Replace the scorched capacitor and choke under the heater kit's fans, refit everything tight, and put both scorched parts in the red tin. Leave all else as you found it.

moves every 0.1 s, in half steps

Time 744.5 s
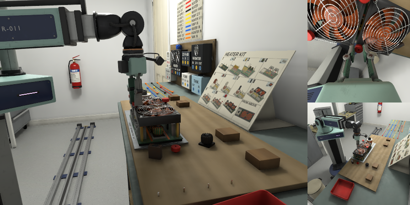C514 R486536417500600500541500409022e461480414

R500500500500662500500
R500500500500662500500
R500500500500662500500
R500500500500664500500
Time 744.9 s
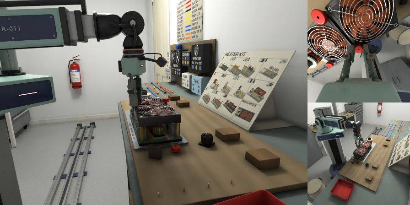C514 R486536417500600500465500406022e461480414

R500500500500664500500
R500500500500664500500
R500500500500664500500
R500500500500664500500
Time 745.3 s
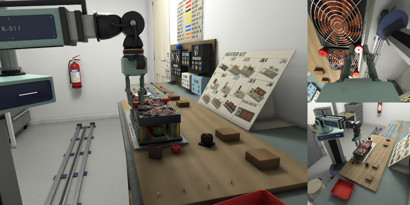C514 R486536417500600500402500481022e461480414

R500500500500662500500
R500500500500662500500
R500500500500662500500
R500500500500656500500
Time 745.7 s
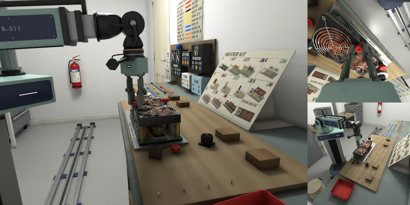C514 R486536417500600500417500555022e461480413

R500500500500614500500
R500500500500566500500
hold
hold
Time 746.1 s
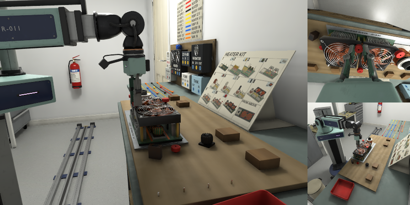C514 R486536417500600500462500592022e461480413

hold
hold
R500500500500450500510
R500500500500400500509
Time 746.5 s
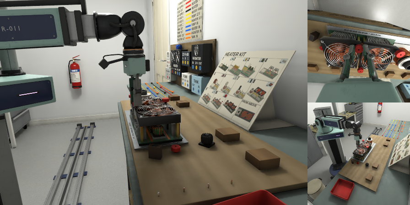C514 R486536417500600500459500591023e461480413

R500500500500360500500
R500500500500346500500
R500500500500340500500
R500500500500338500500
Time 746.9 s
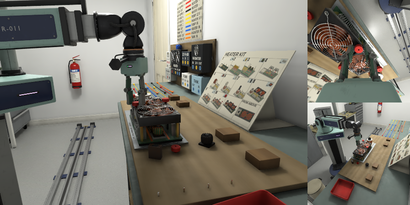C514 R486536417500600500411500545031e461480413

R500500500500338500500
R500500500500338500500
R500500500500336500500
R500500500500336500500
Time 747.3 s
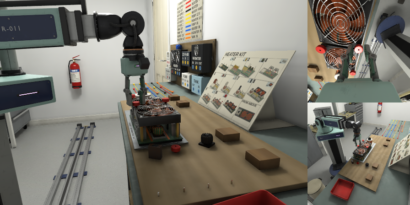C514 R486536417500600500414500449031e461480414

R500500500500336500500
R500500500500338500500
R500500500500338500500
R500500500500338500500
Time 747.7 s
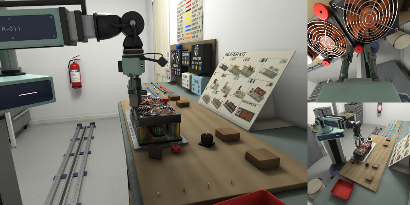C514 R486536417500600500475500403031e461480414

R500500500500336500500
R500500500500336500500
R500500500500336500500
R500500500500338500500
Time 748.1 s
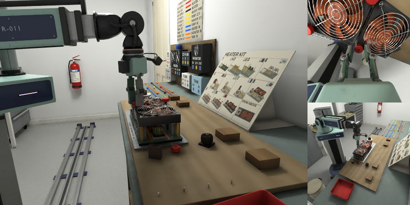C514 R486536417500600500569500428031e461480413

R500500500500338500500
R500500500500338500500
R500500500500336500500
R500500500500336500500
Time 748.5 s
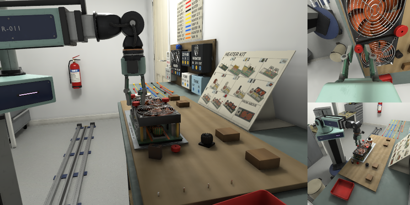C514 R486536417500600500600500509031e461480413

R500500500500336500500
R500500500500338500500
R500500500500338500500
R500500500500354500486
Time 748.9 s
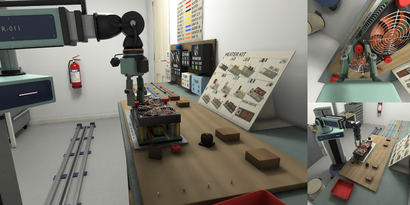C514 R486536417500600500555500583031e461480413

R500500500500436500500
R500500500500532500500
R500500500500608500500
R500500500500644500500
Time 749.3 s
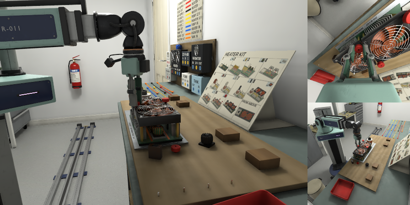C514 R486536417500600500548500588022e461480413

R500500500500658500494
R500500500500662500500
R500500500500662500500
R500500500500662500500
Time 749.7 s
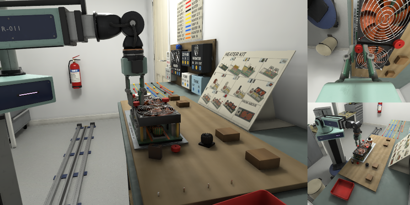C514 R486536417500600500595500530022e461480413

R500500500500662500500
R500500500500664500500
R500500500500664500500
R500500500500664500500
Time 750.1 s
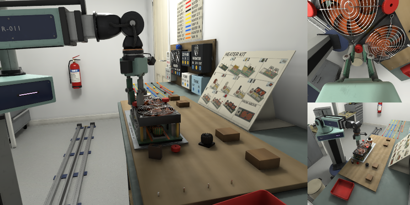C514 R486536417500600500583500444022e461480413

R500500500500662500500
R500500500500662500500
R500500500500662500500
R500500500500664500500
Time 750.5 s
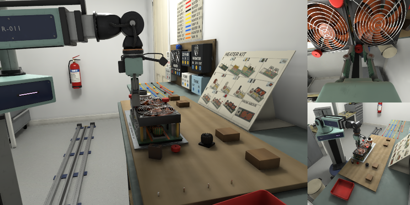C514 R486536417500600500498500400022e461480414

R500500500500664500500
R500500500500664500500
R500500500500664500500
R500500500500664500500
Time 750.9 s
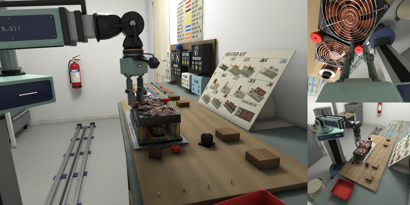C514 R486536417500600500420500440022e461480414

R500500500500662500500
R500500500500662500500
R500500500500662500500
R500500500500664500500
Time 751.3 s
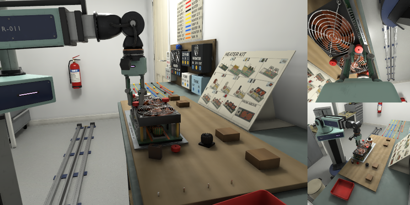C514 R486536417500600500403500525022e461480414

R500500500500664500500
R500500500500656500500
R500500500500614500500
hold
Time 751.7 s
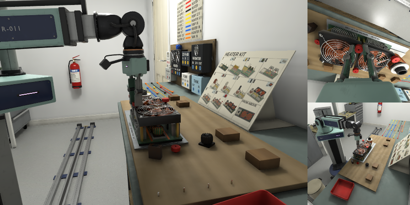C514 R486536417500600500453500588022e461480413

hold
hold
hold
hold
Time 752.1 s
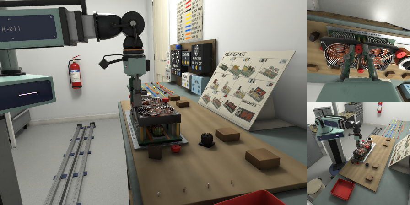C514 R486536417500600500463500593022e461480413

R500500500500452500510
R500500500500402500509
R500500500500362500500
R500500500500346500500
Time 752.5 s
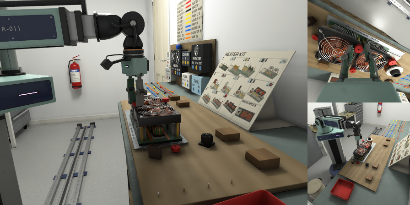C514 R486536417500600500430500571031e461480414

R500500500500340500500
R500500500500338500500
R500500500500336500500
R500500500500336500500
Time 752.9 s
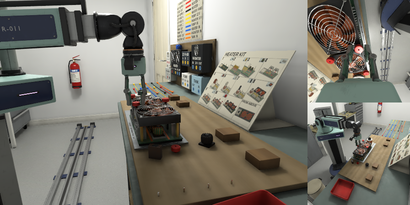C514 R486536417500600500400500491031e461480414

R500500500500336500500
R500500500500338500500
R500500500500338500500
R500500500500338500500
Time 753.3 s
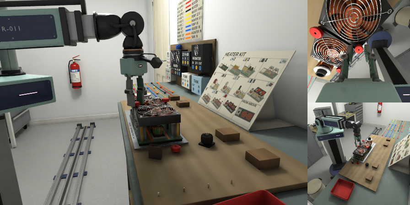C514 R486536417500600500436500423031e461480414

R500500500500336500500
R500500500500336500500
R500500500500336500500
R500500500500338500500
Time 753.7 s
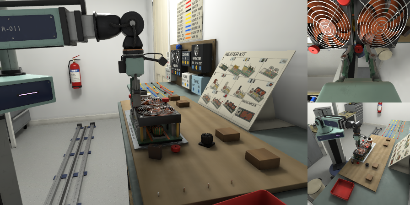C514 R486536417500600500520500402031e461480413

R500500500500338500500
R500500500500338500500
R500500500498336500500
R500500500498336500500
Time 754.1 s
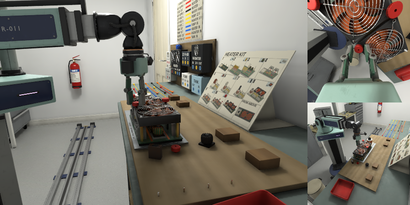C514 R486536417500600500594500465031e461480413

R500500500500336500500
R500500500500354500482
R500500500500436500500
R500500500500532500500
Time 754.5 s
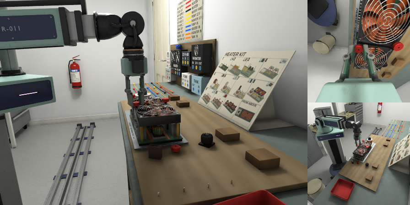C514 R486536417500600500592500539022e461480413

R500500500500608500500
R500500500500644500500
R500500500500658500500
R500500500500662500500
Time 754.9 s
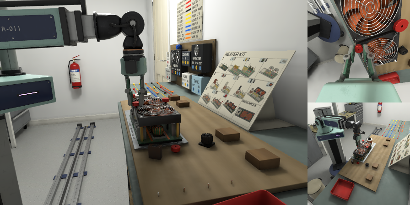C514 R486536417500600500599500486022e461480413

R500500500500662500500
R500500500500662500500
R500500500500662500500
R500500500500664500500
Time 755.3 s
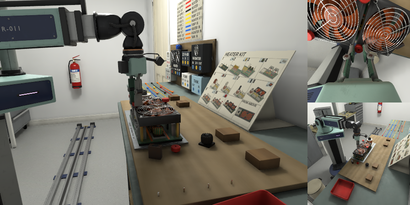C514 R486536417500600500551500414022e461480413

R500500500500664500500
R500500500500664500500
R500500500500662500500
R500500500500662500500
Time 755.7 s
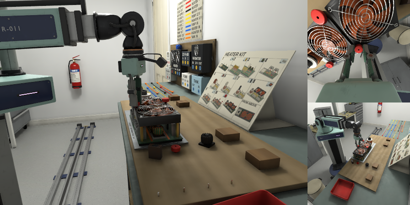C514 R486536417500600500464500407022e461480413

R500500500500662500500
R500500500500664500500
R500500500500664500500
R500500500500664500500
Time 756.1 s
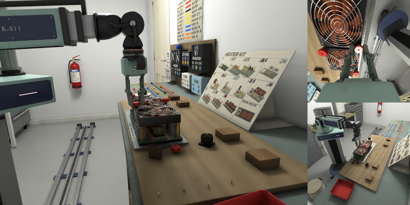C514 R486536417500600500402500480022e461480414

R500500500500664500500
R500500500500656500500
R500500500500616500500
hold
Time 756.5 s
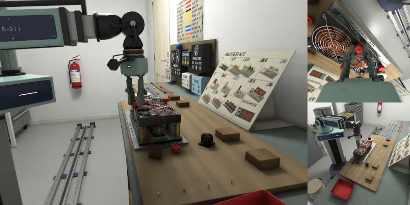C514 R486536417500600500414500552022e461480414

hold
hold
hold
hold
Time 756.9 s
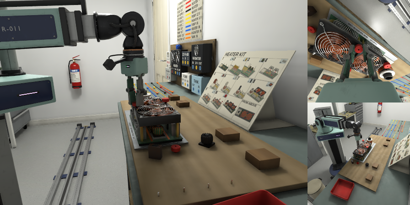C514 R486537417500600500425500567022e461480414

R500500500500504500512
hold
hold
hold
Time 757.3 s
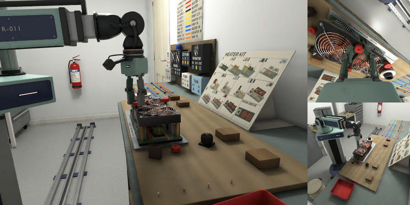C514 R486536417500600500426500568034e461480414

hold
hold
R500498500
R500488500500498500500
R500476500500492498500
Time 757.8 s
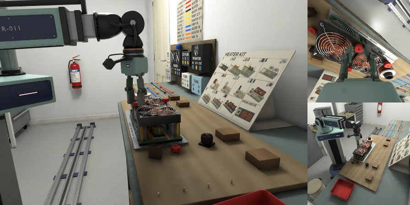C514 R486536417500600500426500568034e461480414

R504466498500464496500
R508462496500432492500
R520462491498402490500
R533466485496384490500
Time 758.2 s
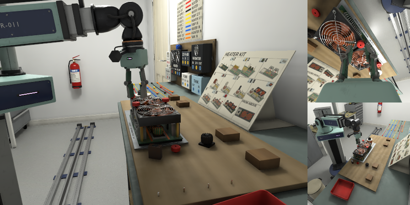C514 R487530416504600501407504536034e460476413

R547470476494374490500
R560476465492372490500
R572484451490372492500
R581490440488376493503
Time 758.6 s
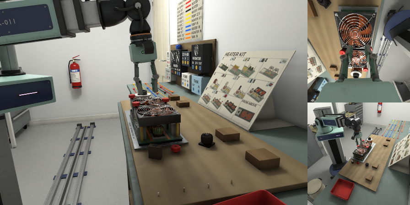C514 R495526412508600501403509476034e466472409

R588500422486378497500
R586508408486380499500
R575518395486382501500
R559524393488382501500
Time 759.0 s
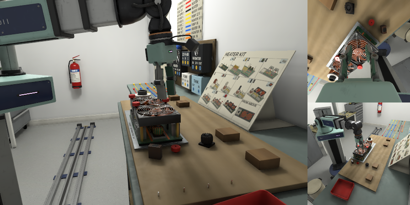C514 R509527398509600500439506421037e479472398

R538532402488380501500
R522536417488376503500
R507540436488372503500
R498544452490368506500
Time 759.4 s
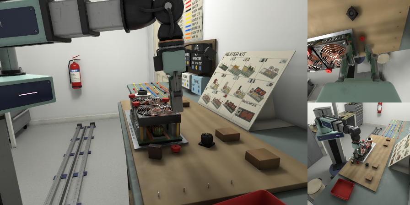C514 R514533383507600500511499401037e485477387

R496546466490366506500
R495548476492364506500
R495550486494362506500
R494552494494362506500
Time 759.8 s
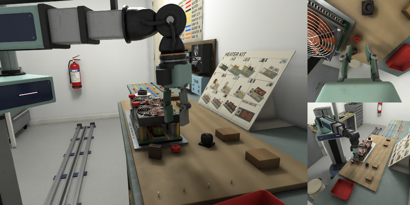C514 R513540379505600500569497428037e486483383

R496554500496368506500
R498552506498378506500
R500546508498400506500
R500536508500424504500
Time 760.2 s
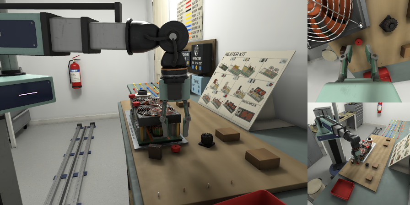C514 R513548380501600500599499488037e487490383

R500524504500452504500
R500514502500474502500
hold
R500502500500496500500
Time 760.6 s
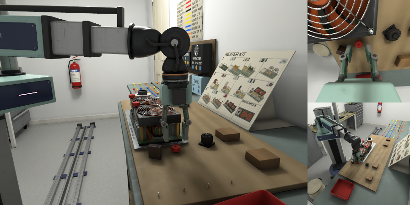C514 R513552380500600500600500509037e488493384

hold
hold
hold
R500512500
R500524500
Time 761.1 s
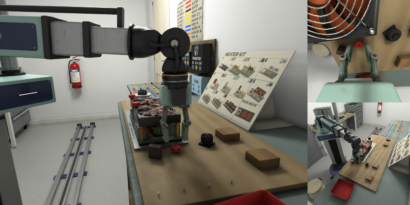C514 R513552380500600500600500510037e488493383

R500536500
R500540500
R500532500
hold
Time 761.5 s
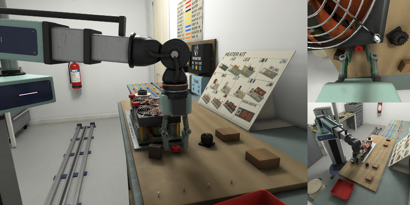C514 R513558380500600500600500510037e488498383

R500508500
hold
R500502500500500500477
hold
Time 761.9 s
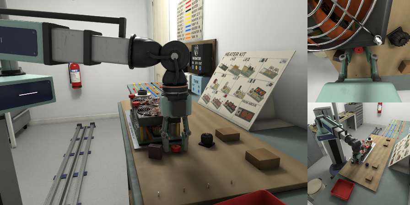C514 R513559380500600500600500510036e488499383

hold
hold
hold
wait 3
R500482500500498498500
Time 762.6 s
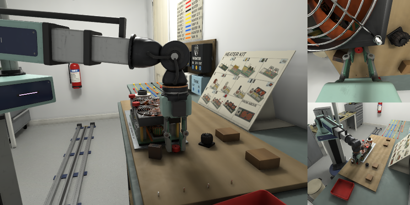C514 R513559380500600500600500510023e488499383

R500458502500494496500
R502416506498480490500
R503382514497462486500
R509362532495432484500
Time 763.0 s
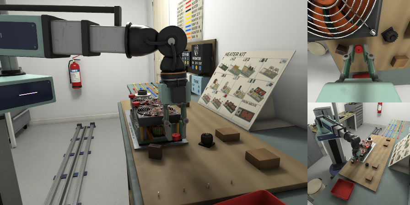C514 R513548381504600500598496519023e486490384

R512360549493406486500
R515382563490384494500
R515414567490372502500
R513462561492374510500
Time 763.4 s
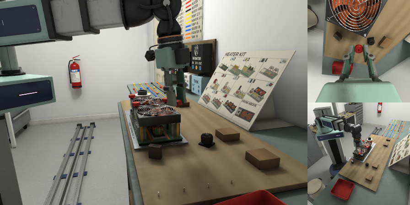C514 R515530388510599499578493562023e485474392

R510504548495386516500
R507534532497418516500
R503546516499448514500
R502538508
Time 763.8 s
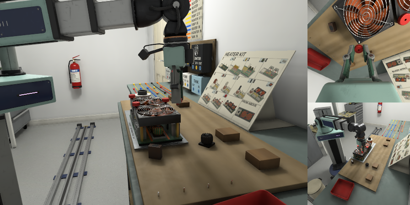C514 R516531396502600500529500596023e490475396

R500524502
hold
hold
hold
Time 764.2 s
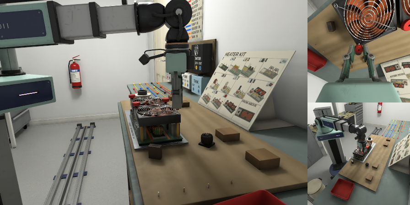C514 R516534396500600500525500597023e491478397

R500508500
R500514500
R500514500
R500510500
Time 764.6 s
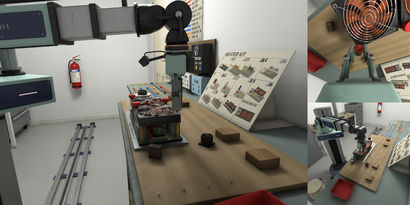C514 R516535396500600500525500597023e491479397

hold
hold
hold
R502500500500550500504
